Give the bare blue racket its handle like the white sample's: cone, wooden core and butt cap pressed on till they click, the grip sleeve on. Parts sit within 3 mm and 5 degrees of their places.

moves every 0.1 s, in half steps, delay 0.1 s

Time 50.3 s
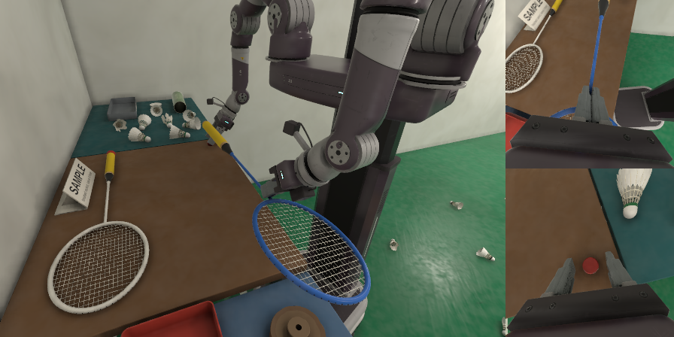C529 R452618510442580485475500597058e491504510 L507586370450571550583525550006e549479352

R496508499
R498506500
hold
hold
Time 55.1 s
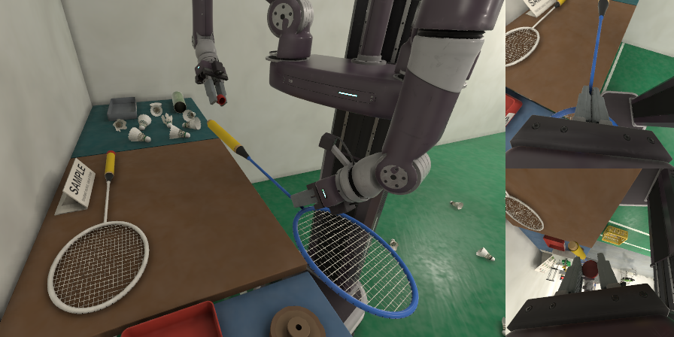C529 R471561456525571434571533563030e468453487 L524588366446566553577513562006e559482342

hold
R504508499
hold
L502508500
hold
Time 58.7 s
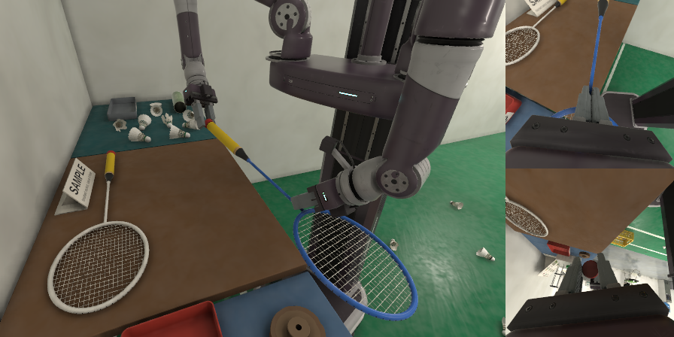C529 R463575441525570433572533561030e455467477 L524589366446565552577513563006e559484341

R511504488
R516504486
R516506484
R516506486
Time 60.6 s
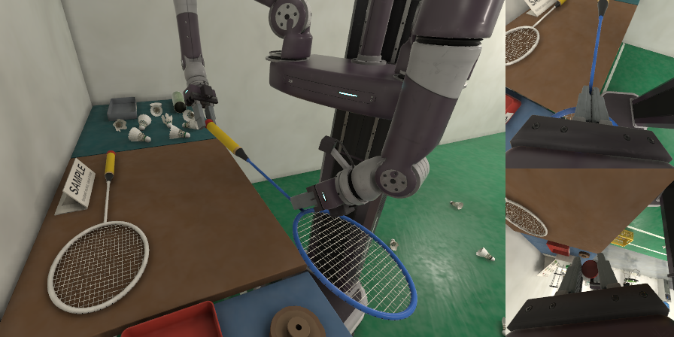C529 R463576440525570433572533561030e455467477 L523589366446566552577513563006e559484341

hold
hold
R502500500
hold
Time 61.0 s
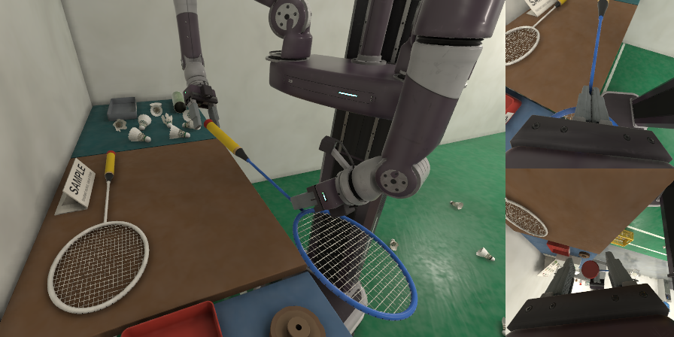C529 R463576440525570433572533561058e455467477 L523589366446565552577513563006e559484341

R502498502
R501496506
R498488512 L497502506500502498500
R495480521 L484506516497502494500
R494470529 L464510531492502489500
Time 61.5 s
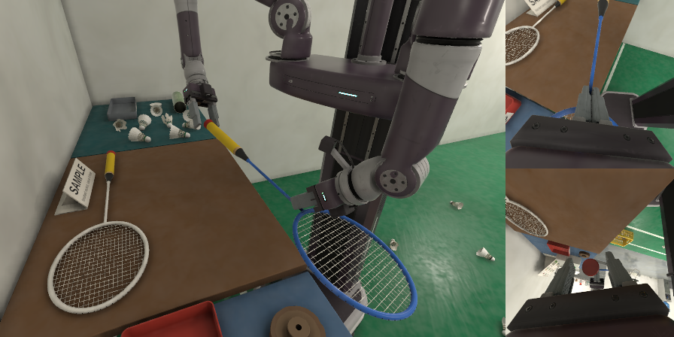C529 R462574442525570433572533561058e456466478 L523589366446566553577513562006e559483342

R493464539502502502500 L444514550488502483500
R506466544505504505500 L430516564487504478500
R524476541508506511500 L424518569487506478500
R541486535510506515500 L421522569489506481500
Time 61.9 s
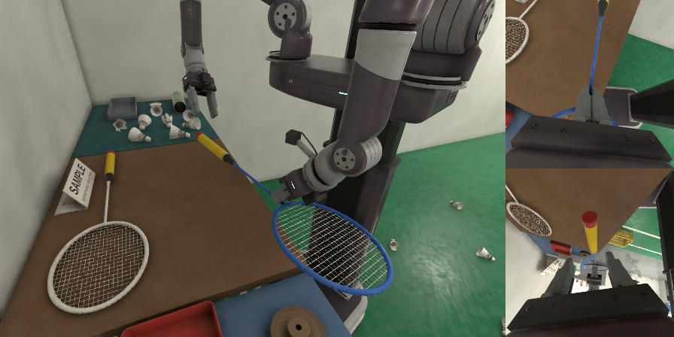C529 R462566451521573434572534560058e464456483 L510593377459578547580506559006e542480358

R552494529512506517500 L418524566492508487500
R556500529510504511500 L418528564497510492500
R558508527 L415530560501512496500
R548512524497498496500 L413534558504512499500
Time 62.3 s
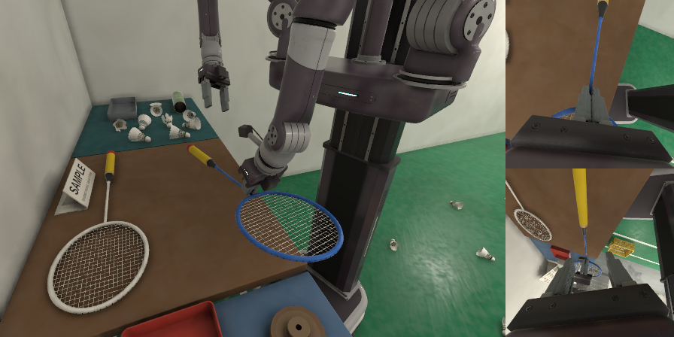C529 R471565457511578438571537560058e471452488 L495598389470584545584501555006e531484368

R532514516492494489500 L413536556506514503500
R519514509492492487500 L412538554509514505500
R515512504492494487500 L410538552509514507500
R512508500495496491500 L416540550509514507500
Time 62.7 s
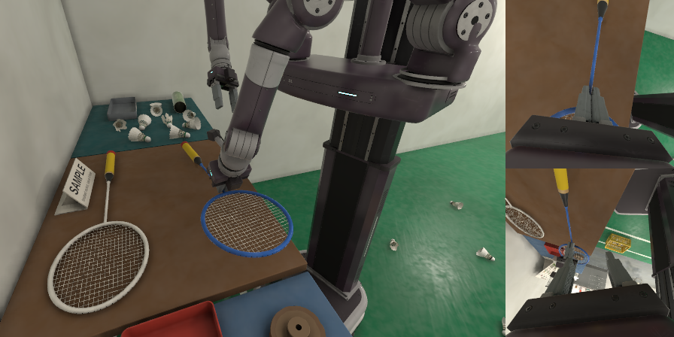C529 R478568461518574436572535560058e471457495 L474606402476582552590498544006e517500377

R510506501495496495500 L422544547509512507500
R508504501497496496500 L442546534507508505500
R506502501497498496500 L470546516505504505500
L491540505
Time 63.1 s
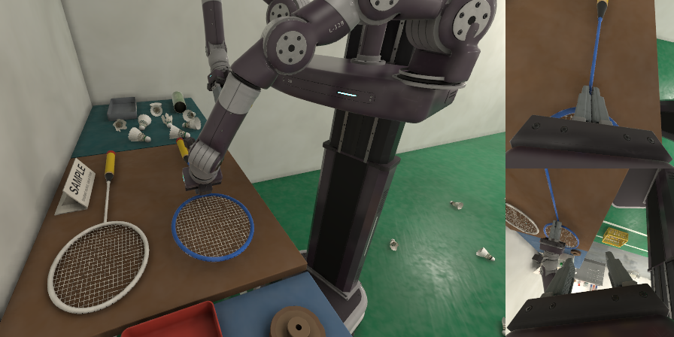C529 R479568461523571434572533561058e470459496 L459616411478578558593499536006e513517380

R506504499 L500528498
L500516498
R504502501498500498500 L502512498
hold
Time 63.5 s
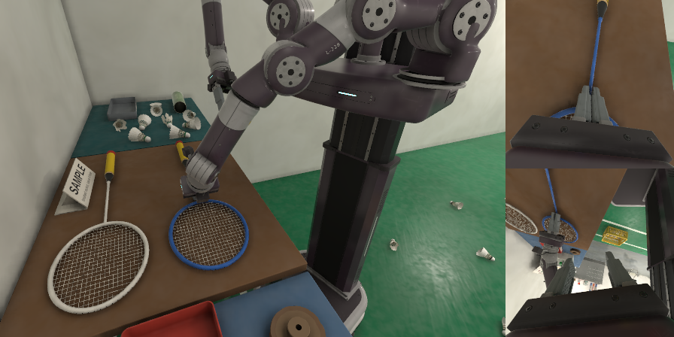C529 R480569461524571433572533561058e470460497 L458620411477577559593500536006e514522380

R500502500
hold
hold
hold
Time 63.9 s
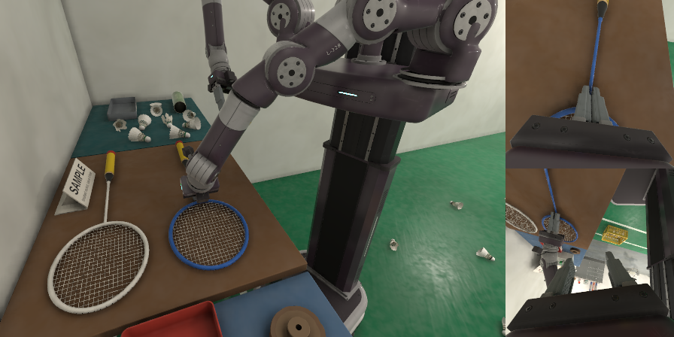C529 R480569461524570433572533561058e470460497 L458620411477577559593500536006e514522380

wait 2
R500498498
R499496496
hold
R500500498
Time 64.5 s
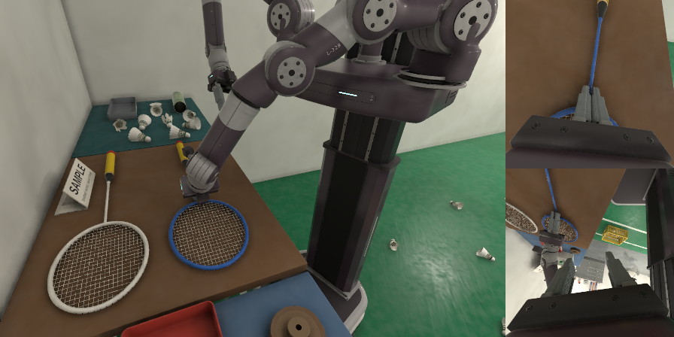C529 R480568461524570433572533561058e470460496 L458620411477577559593500536006e514522380

hold
hold
L502512500498500498534
hold
hold
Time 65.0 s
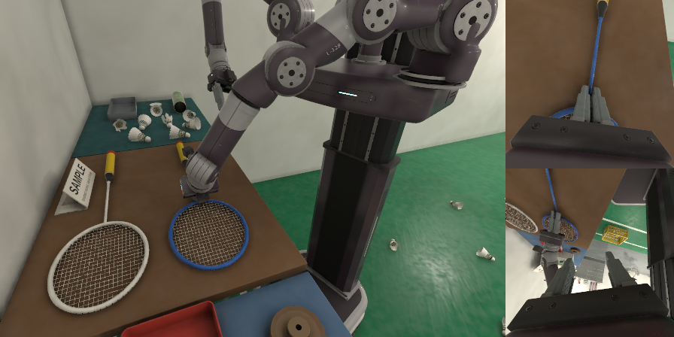C529 R480568461524570433572533561058e470459496 L458621411477578559593500536023e514522380

hold
L505502495
L509492489
L511476478
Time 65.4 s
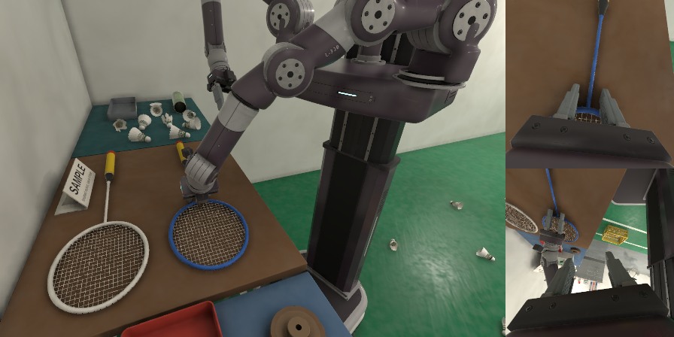C529 R480568461524570433572533561058e470459496 L458621410478578559593499536040e514521379

L515454464
L518438451
L521432449
L520440453
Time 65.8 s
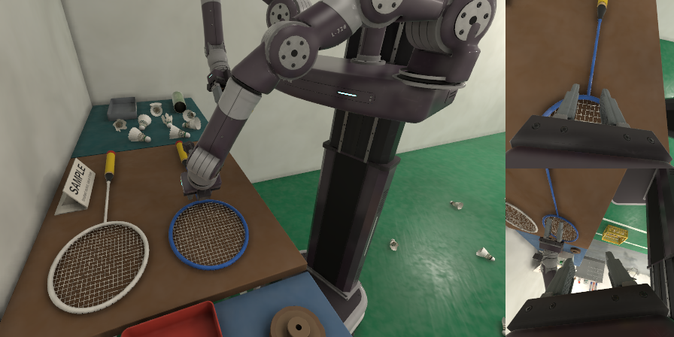C529 R480568461525570433572533561058e470459496 L461612404477578558593500537040e514511375

L516456466
L511474480
hold
L504498497
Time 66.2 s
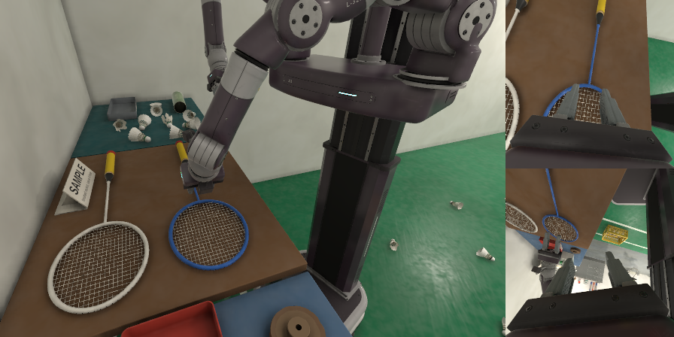C529 R480568461524570433572533561058e470459496 L464602397477578558593500537040e515501370

hold
hold
hold
hold
R504502499 L502498500
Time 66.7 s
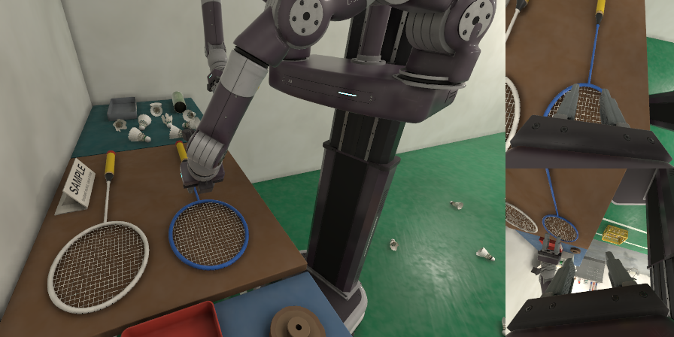C529 R480568461524570433572533561058e470459496 L464602396478578559593499536040e515500370

R504502501 L502496500
hold
hold
hold
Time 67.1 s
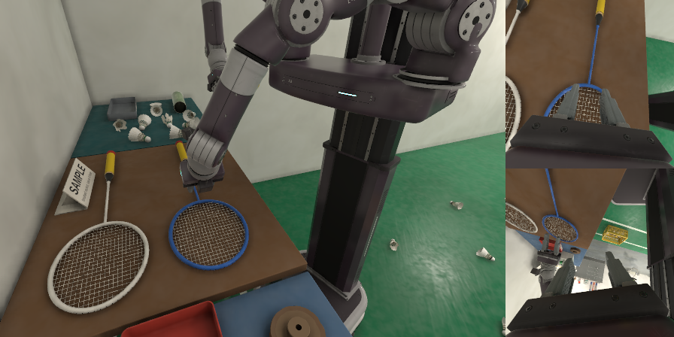C529 R480568461524570433572533561058e470459496 L464601396478578559593499536040e515500370

hold
L502500500
hold
hold
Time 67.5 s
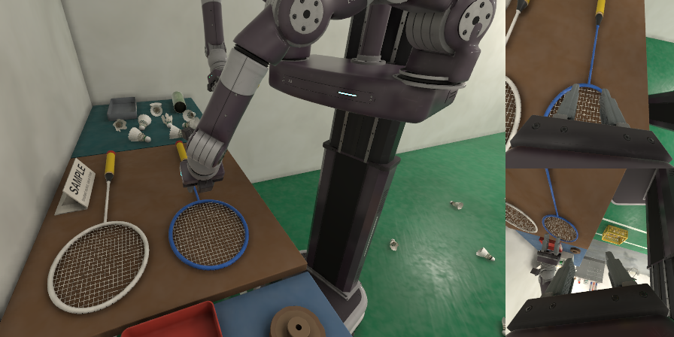C529 R480568461524570433572533561058e470459496 L464601396478578559593499536040e515499370

hold
hold
hold
hold
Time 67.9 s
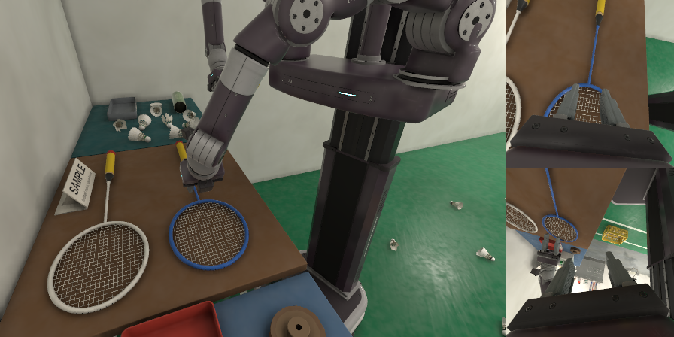C529 R480568461524570433572533561058e470459496 L464601396478578559593499536040e515499370

done
